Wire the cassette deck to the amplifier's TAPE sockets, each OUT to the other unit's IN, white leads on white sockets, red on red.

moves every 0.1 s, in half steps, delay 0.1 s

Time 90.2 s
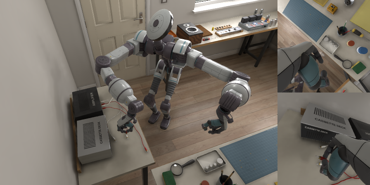C544 R464796449516598486402517509000t524545632i527569635m509556579e420712546 L587735408430571501429430495016t524467633i525416635m508446593e663719496

R505500493500494500500 B497512489
R505500493500494500500 B497513488
R506500492500496500500 B497514487
R506500492500496500500 B497514487
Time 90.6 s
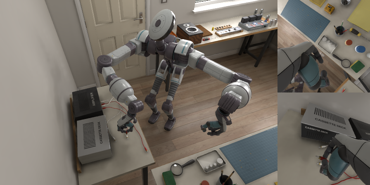C544 R464796449516598486402518508000t524545632i527569635m509556578e423713548 L585735406430571503429430497016t524467633i525416635m508446593e663719491

R508500492500494500500 B497514487
R505500493500494500500e506490496 B497514487
R505500493500494500500e506492496 B497515486
R506498492500494500500 B496515486
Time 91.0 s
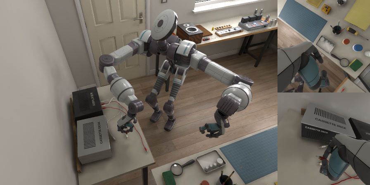C544 R464796449516598486402517509000t524545632i527569635m509556579e426712550 L582735403430571506429430500016t524467633i525416635m508446593e663719486

R508500490500494500500 B496516485
R508500490500494500500 B496516485
R508500492500494500500 B497516485
R506502492500494500500 B496516485
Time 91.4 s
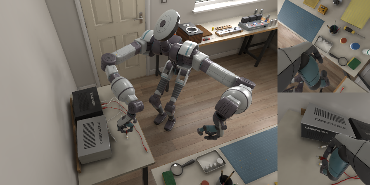C544 R464796449516598486402517509000t524545632i527569635m509556578e430712552 L579735400430571509429430503016t524467633i525416635m508446593e663719479

R506500490498494499500 B496517485
R508500490498494499500 B496517484
R508498490500494500500 B496518484
R506500490500494500500 B496518484
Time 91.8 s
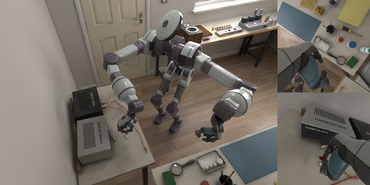C544 R464796449516598486402518508000t524545632i527569635m509556578e434712555 L576735397431571512429430506016t524467633i525416635m508446593e663719472

R506500490500494500500 B496518484
R508500490500494500500 B496517484
R506500492500494500500i505478484 B496518483
R506500492500494500500 B496518483
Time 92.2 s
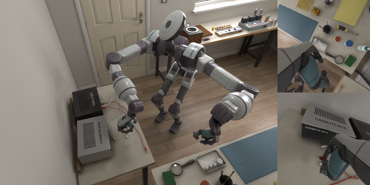C544 R464796448516598486402518509000t524545632i527569635m509556578e439713557 L572735394431571515429430509016t524467633i525416635m508446593e663719465

R508500490500492500500 B496518483
R511502489500492500500 B496518484
R509500489500494500500 B496519483
R508500490500494500500 B496519483
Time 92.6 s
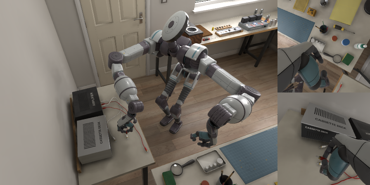C544 R464796449516598486402518509000t524545632i528569635m509556578e443713559 L568735391432571518430430512016t524467633i525416635m508446593e662719458

R508500490498494499500 B496519482
R506500490498494499500e503494497 B496518483
R506500490500492500500 B496518483
R506500490500492500500 B496519483
